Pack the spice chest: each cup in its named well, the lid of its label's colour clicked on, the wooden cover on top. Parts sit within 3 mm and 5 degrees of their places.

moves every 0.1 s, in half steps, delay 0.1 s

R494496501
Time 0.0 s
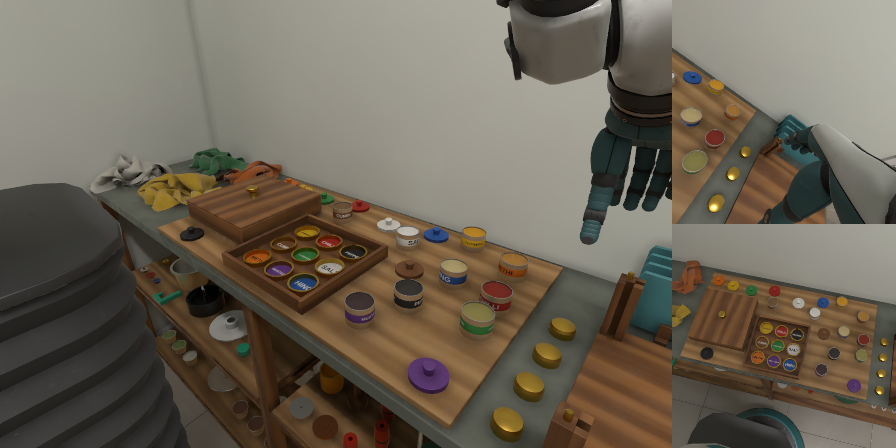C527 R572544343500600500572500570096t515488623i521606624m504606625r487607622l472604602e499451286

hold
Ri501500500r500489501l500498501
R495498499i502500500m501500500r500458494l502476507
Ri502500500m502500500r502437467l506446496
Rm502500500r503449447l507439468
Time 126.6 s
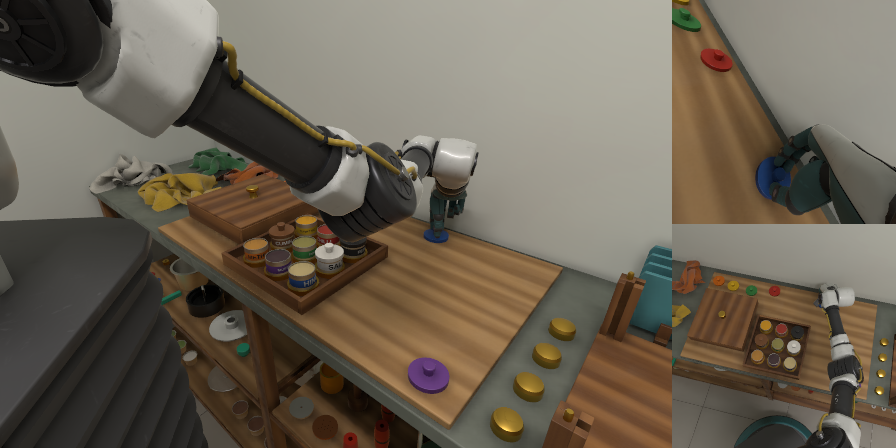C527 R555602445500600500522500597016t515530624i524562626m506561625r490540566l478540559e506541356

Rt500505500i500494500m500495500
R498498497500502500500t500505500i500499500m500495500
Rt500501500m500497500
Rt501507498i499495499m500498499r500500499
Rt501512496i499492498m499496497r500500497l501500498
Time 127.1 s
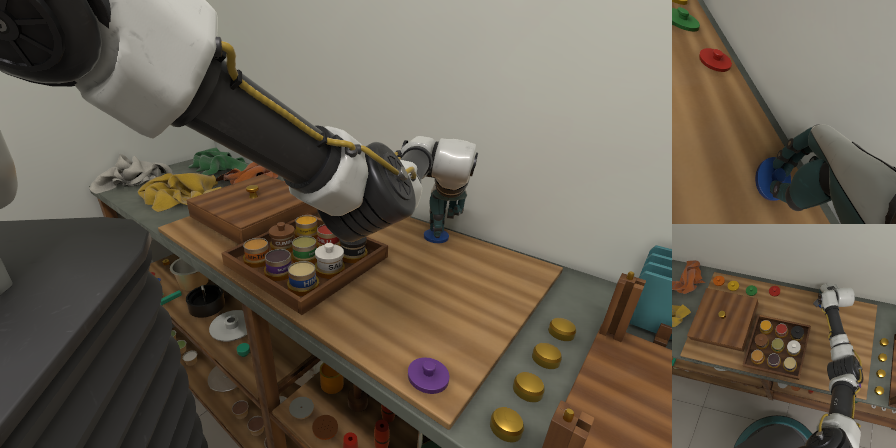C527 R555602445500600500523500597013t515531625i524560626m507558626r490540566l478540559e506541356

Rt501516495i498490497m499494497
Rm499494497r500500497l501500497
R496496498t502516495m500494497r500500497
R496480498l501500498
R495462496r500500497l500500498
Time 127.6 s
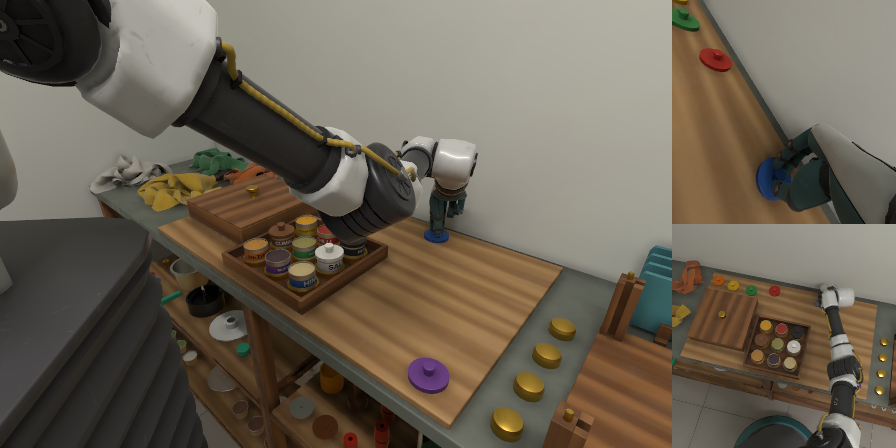C527 R555602445500600500523500597010t514533624i524558626m506557625r490540562l479540556e507541355

R487440489
R473428481i498491497r500501497l500500498
R454428469500502500500
R436440456500504500500m500494498r500501498l500501498
R423456450500504500500
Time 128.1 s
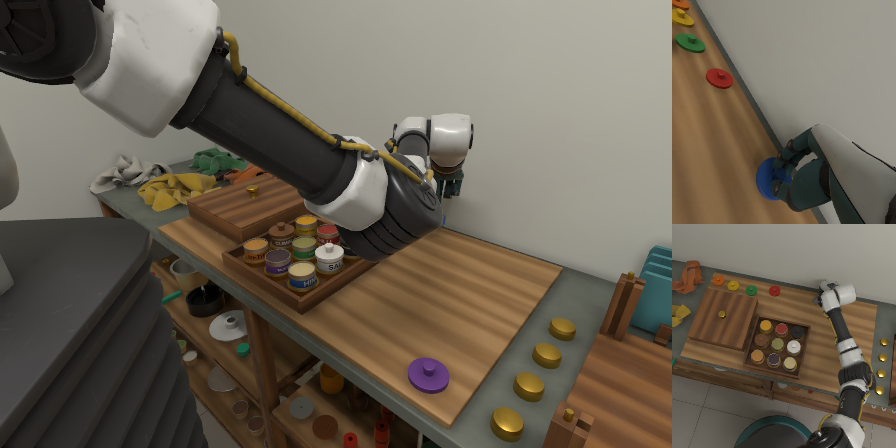C527 R548586441501600500524500597010t515533624i524558626m506557625r490541558l479540553e514542340

R416470447501504502500
R412482444499504503500r500501499l500501499
R412492444498504501500
R412496447498504501500
R412498447499504503500r500501499
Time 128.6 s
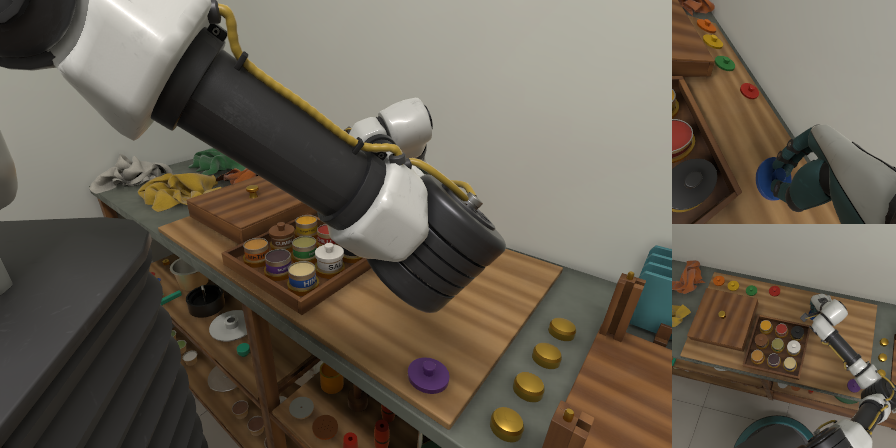C527 R526581426501600500528500596010t515533624i524558626m507557625r490542557l478541552e519541321

R412498444501504502500
R412498444500504500500
R413498446498504501500
R412500447498504501500
R412502447498504501500
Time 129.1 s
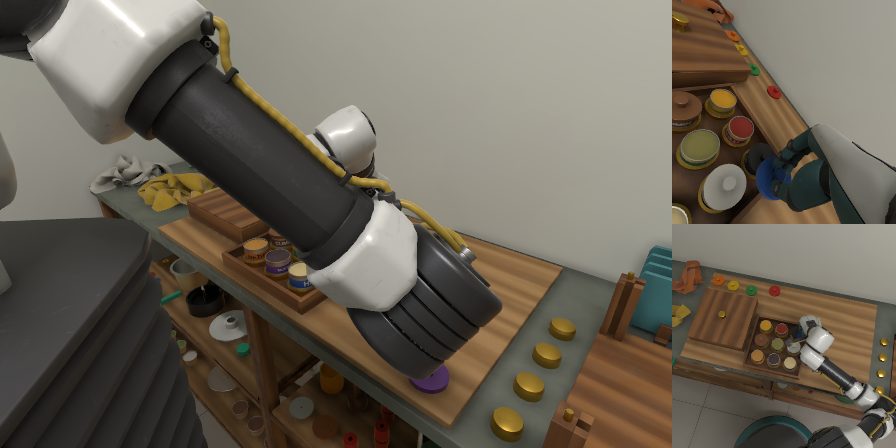C527 R503581412500600501532499595010t515533624i524558626m507557625r490542556l478542551e508552310

R415502450500504500500
R424502456500504500500
R437504463
R454506473497502499500
R469508483
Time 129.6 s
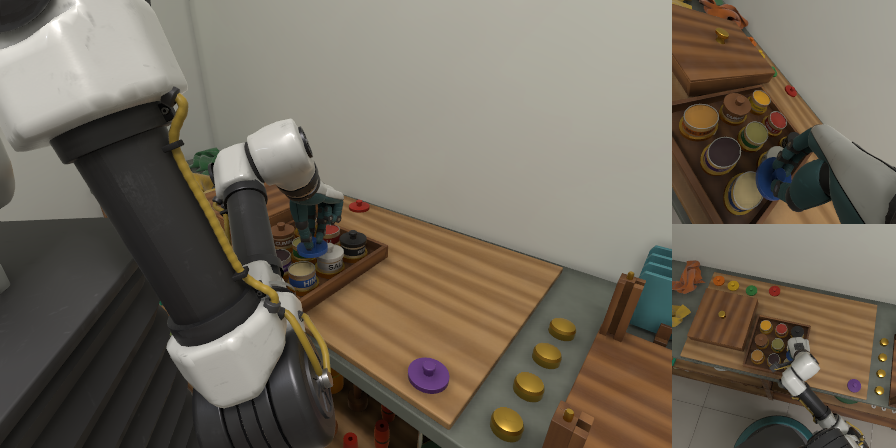C527 R484582400500600501535499594010t515533624i524558626m507557625r490542556l478542551e474568304

hold
R496500500
R498498501
hold
hold
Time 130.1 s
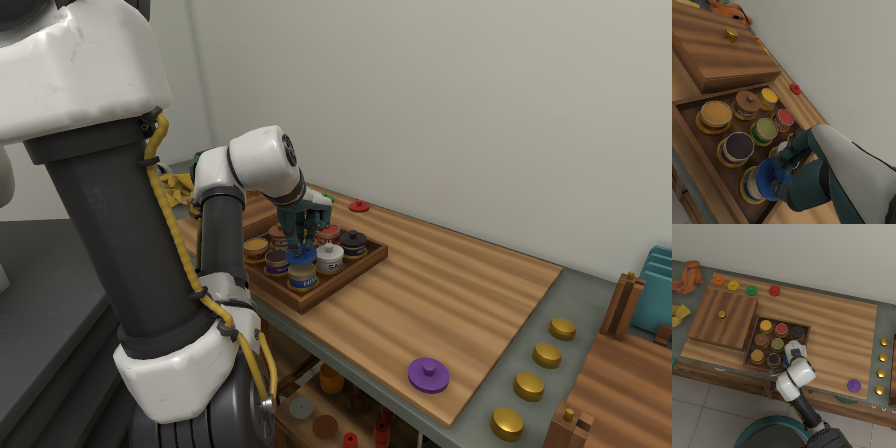C527 R481583398500600500536500593010t515533624i524558626m507557625r490542556l478542551e470569304

hold
R497498502
R496500505
R497500506
hold
hold
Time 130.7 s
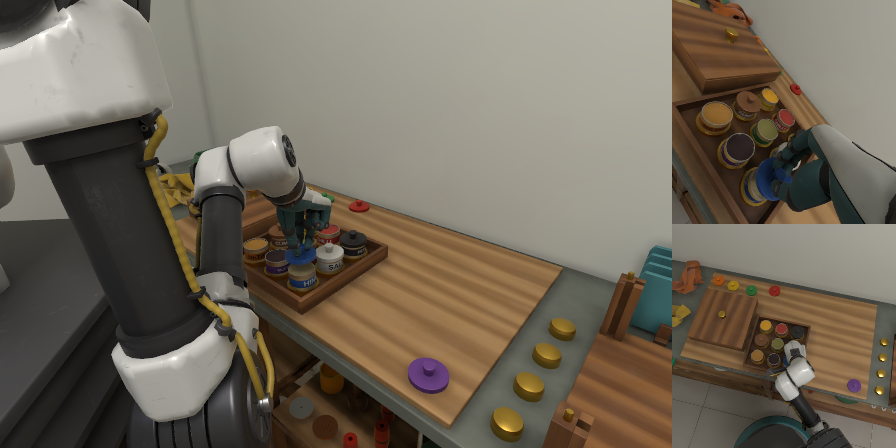C527 R481583399500600500536500593010t515533624i524558626m507557625r490542556l478542551e469569304

R497498499
R496506498
R496514498
R496518498
R497520499
R497518499
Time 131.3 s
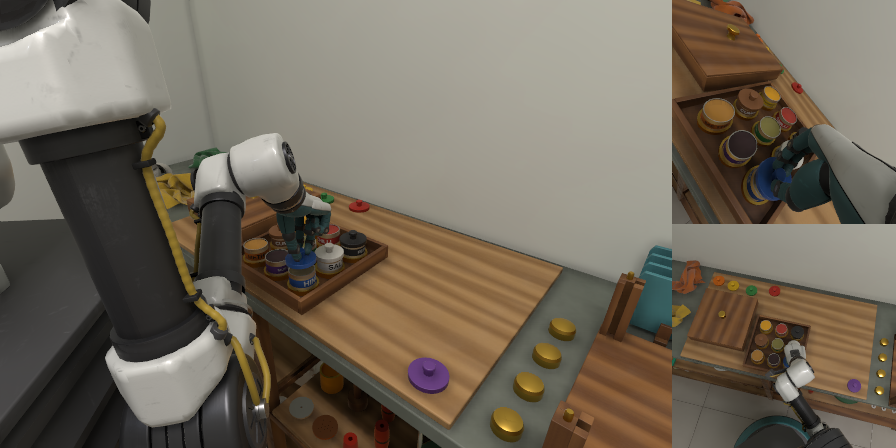C527 R481587398500600500536500593010t515533624i524558626m507557625r490542556l478542551e468569302

R498516501
R498514501
R498514501
R498516501
R497520499
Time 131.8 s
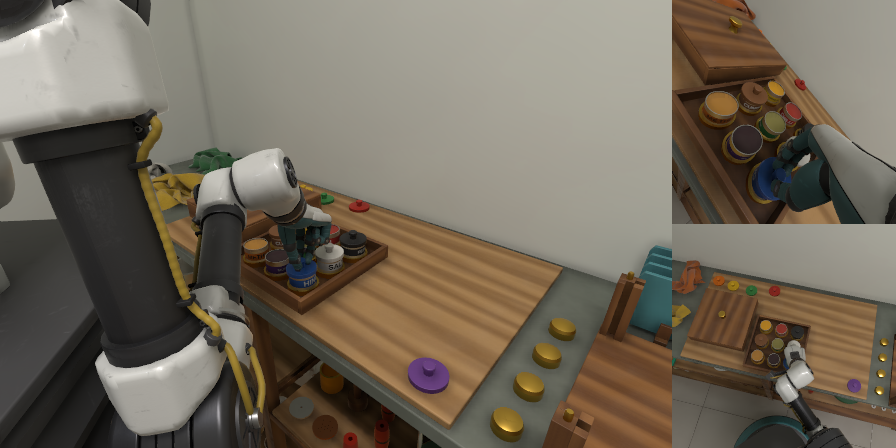C527 R481591399500600501536499593010t515532625i524557626m507557625r490542556l478542551e468568300

R497526499
R497532499
R498532501
R498530501
R497518499
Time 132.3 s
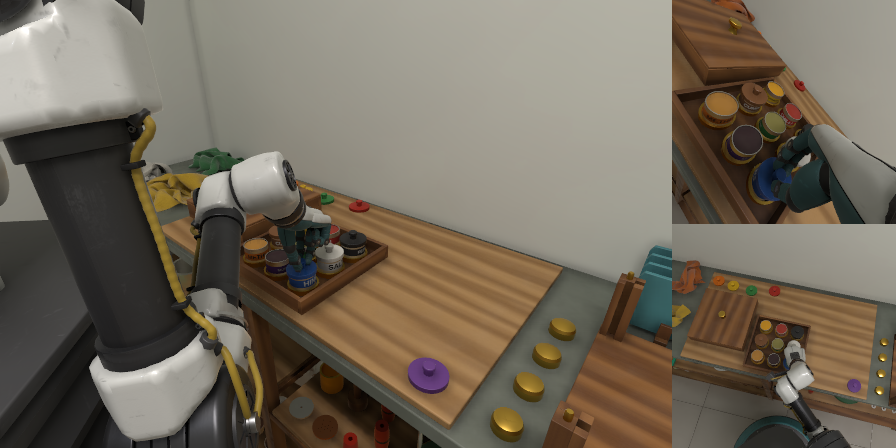C527 R481591399500600501536499593010t514532624i523557626m507557625r490542556l478542551e468568301

R497506499
R497494499
R497486499
R497484499
hold
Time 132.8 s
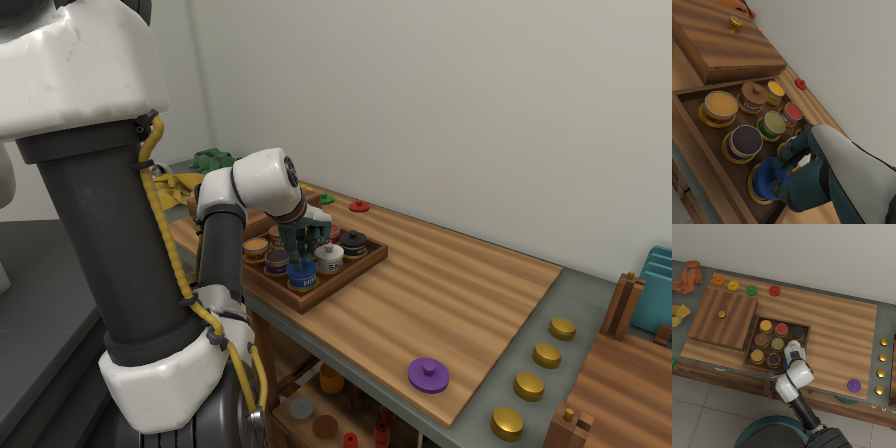C527 R481590399500600500536500593010t515532624i524558626m507557625r490542556l478542551e468569301

hold
hold
hold
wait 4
R498504501t501508498i499495499m500497499
R498510501t500501500i500499500m500499500
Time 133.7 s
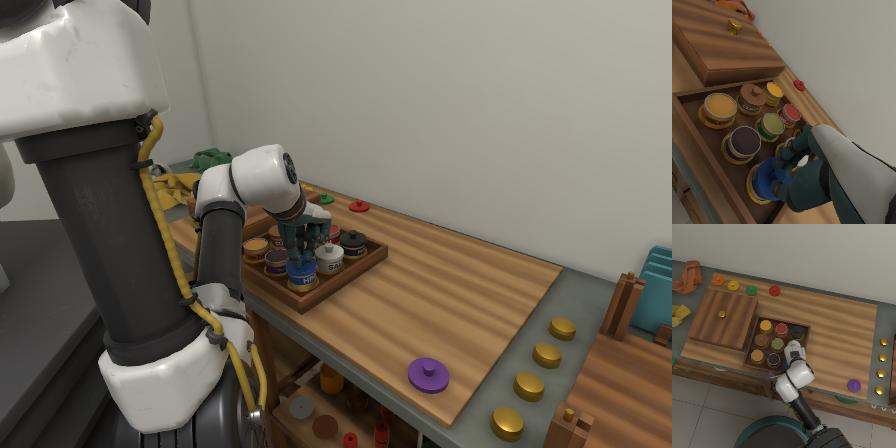C527 R481589399500600500536500593010t515532624i524558626m507557625r490542556l478542551e468569301

Rt500498500i500502500m500502500
Rt500496500i500504500m500504500
Rt500491499i501515500m500513499r500499502l500500501
R498494501t500489499i499514498m500516499r500497503l500499504
R498480501t500495500i499508499m500510500r500499506l500499503
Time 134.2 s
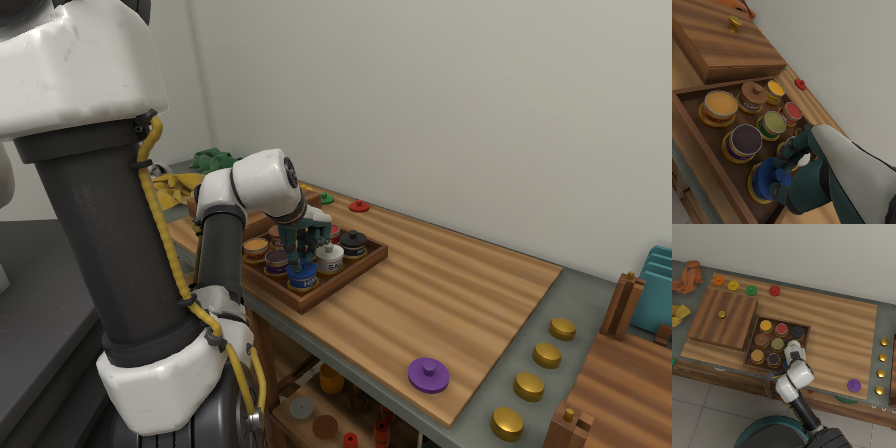C527 R481591398500600500536500593026t514525624i524567626m507565625r490542557l478541552e468569301

R499464503500498500500m500503500r500499504l501498505
R500450516500494500500i500499500r500500503l501500503
R503440533500488500500m500499500r500500502
R508444553500478500500r500500502l500500502
R510456570500472500500r500500502
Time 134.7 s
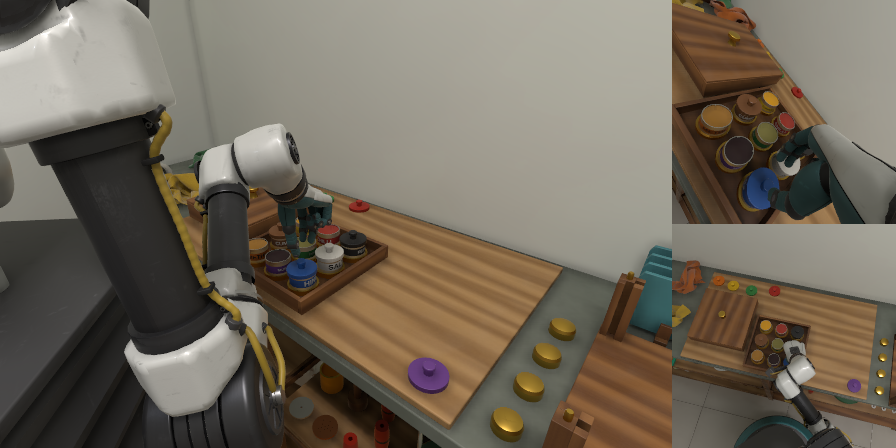C527 R482580403500600500529500596034t515522624i523571625m507572625r490540563l479540557e478568311

R512470576500470500500r500500502
R513478578500468500500r500500502
R512486576500468500500l501499501
R512490576500468500500
R512494576500468500500
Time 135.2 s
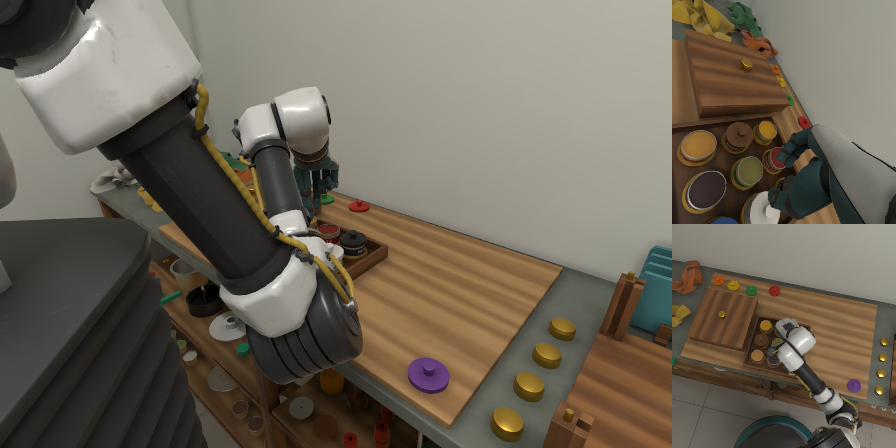C527 R486574423500600500501500600034t515522625i523571625m507571625r490540566l479539559e491562331

R511496575503468501500
R508496562503474501500
R505496545502482499500
R501496522502490499500
hold
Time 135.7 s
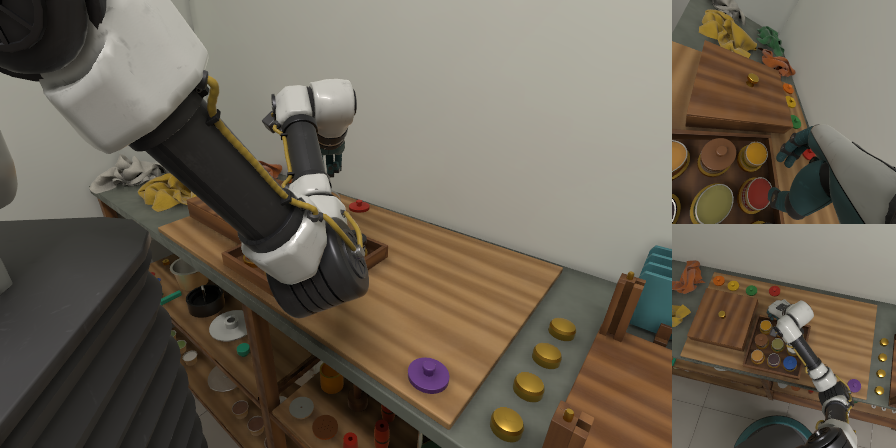C527 R489574440500600500478500597034t515522625i523571625m507571625r490540566l479539560e492558344

hold
hold
hold
hold
R498498497
hold
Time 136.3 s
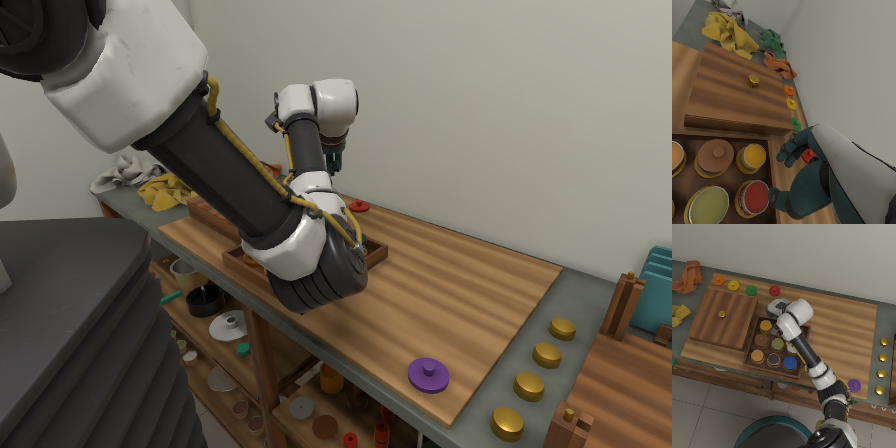C527 R489574440500600500477500597034t515522625i523571625m507571625r490540566l479539560e492558344

R498496497
hold
hold
hold
R497502499
R497516499e504516500
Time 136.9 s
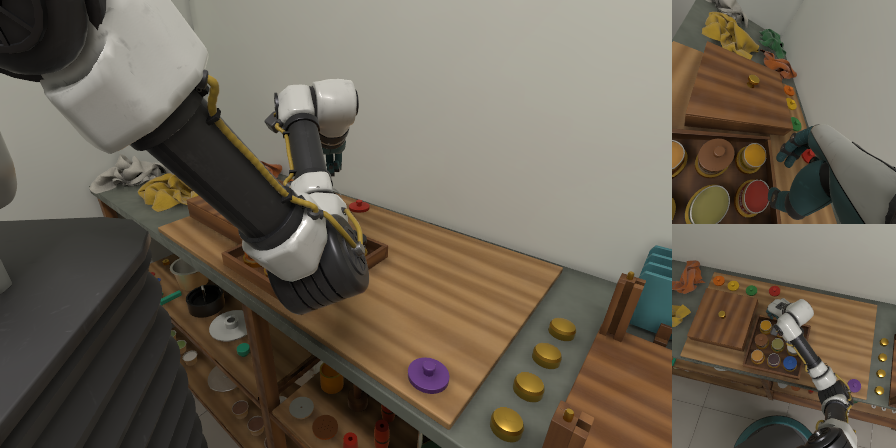C527 R489574439500600500477500597034t515522625i523571625m507571625r490540566l479539560e492558343

R497534499e504534500
R498548497e506546499
R499540498500500500500e509544499
R499532498e511540503
R497516499e509528504
